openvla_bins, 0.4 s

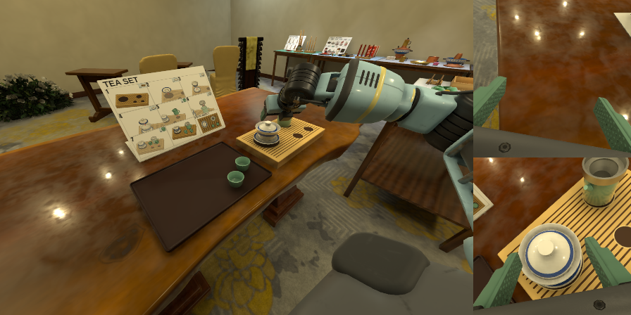R 135 -148 604, -10 12 99, 99 -9 11, 76. L -510 148 183, -32 2 95, 93 -20 32, 105. Base. Head -33 38. Camera 1165, 0 -79 -61

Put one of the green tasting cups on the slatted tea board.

82 179 90 128 134 133 175 128 128 128 128 128 128 243 128 128 128 128 128
